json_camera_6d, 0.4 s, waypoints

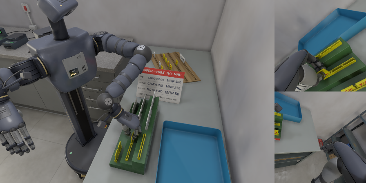R -386 153 573, 1 76 65, 61 51 -60, 96, tips 15 -12 123, 21 106 124, 4 106 125, -13 107 122, -28 104 102. L -23 211 783, 7 77 63, -97 -9 22, 0, tips 15 -39 124, 24 -53 125, 6 -54 125, -10 -43 56, -22 -42 51. Base. Camera 1641, -1 -76 -66
{"right": {"position": [-0.386, 0.153, 0.573], "rotation": [0.789, -0.410, 0.457, 0.614, 0.509, -0.603], "gripper": 0.096, "thumb": [0.015, -0.012, 0.123], "index": [0.021, 0.106, 0.124], "middle": [0.004, 0.106, 0.125], "ring": [-0.013, 0.107, 0.122], "little": [-0.028, 0.104, 0.102]}, "left": {"position": [-0.023, 0.211, 0.783], "rotation": [-0.223, 0.632, -0.743, -0.972, -0.089, 0.216], "gripper": 0.000, "thumb": [0.015, -0.039, 0.124], "index": [0.024, -0.053, 0.125], "middle": [0.006, -0.054, 0.125], "ring": [-0.010, -0.043, 0.056], "little": [-0.022, -0.042, 0.051]}, "base": [0.000, 0.000, 0.000]}

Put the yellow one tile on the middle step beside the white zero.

{"right": {"position": [-0.386, 0.153, 0.573], "rotation": [0.789, -0.410, 0.458, 0.614, 0.509, -0.603], "gripper": 0.096, "thumb": [0.015, -0.012, 0.123], "index": [0.021, 0.106, 0.124], "middle": [0.004, 0.106, 0.125], "ring": [-0.013, 0.107, 0.122], "little": [-0.028, 0.104, 0.102]}, "left": {"position": [-0.023, 0.212, 0.784], "rotation": [-0.223, 0.631, -0.743, -0.972, -0.089, 0.216], "gripper": 0.008, "thumb": [0.015, -0.034, 0.124], "index": [0.024, -0.058, 0.125], "middle": [0.006, -0.058, 0.125], "ring": [-0.011, -0.043, 0.056], "little": [-0.021, -0.041, 0.052]}, "base": [0.000, 0.000, 0.000]}
